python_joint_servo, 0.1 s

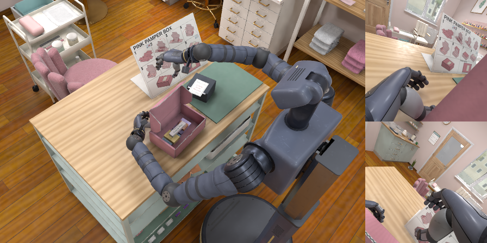R joints 78 17 -64 90 41 -76 46, 647 25 1150, 24 9 -97, 91 33 25, 60, tips 15 9 124, 21 84 125, 4 84 125, -12 85 122, -27 87 110. L joints 33 27 -29 65 96 -45 2, 641 126 894, -7 -87 -50, -100 8 0, 52, tips 15 -13 124, 21 -80 125, 4 -80 125, -12 -80 122, -28 -83 109. Torso joints 754. Base. Camera -128 748 2233, 40 -43 -81, -71 -71 3
right.servo_j([1.369, 0.291, -1.114, 1.571, 0.713, -1.320, 0.794])
right.gripper.move(0.060)
right.move_thumb(0.015, 0.009, 0.124)
right.move_index(0.021, 0.084, 0.125)
right.move_middle(0.004, 0.084, 0.125)
right.move_ring(-0.012, 0.085, 0.122)
right.move_little(-0.027, 0.087, 0.110)
left.servo_j([0.572, 0.463, -0.513, 1.140, 1.670, -0.785, 0.030])
left.gripper.move(0.052)
left.move_thumb(0.015, -0.013, 0.124)
left.move_index(0.021, -0.080, 0.125)
left.move_middle(0.004, -0.080, 0.125)
left.move_ring(-0.012, -0.080, 0.122)
left.move_little(-0.028, -0.083, 0.109)
torso.move(0.754)
base.move(0.000, 0.000, 0.000)

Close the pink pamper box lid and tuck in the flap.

right.servo_j([1.380, 0.188, -1.149, 1.544, 0.662, -1.352, 0.867])
left.servo_j([0.572, 0.464, -0.513, 1.142, 1.670, -0.785, 0.032])
left.move_ring(-0.012, -0.081, 0.122)
left.move_little(-0.027, -0.082, 0.109)
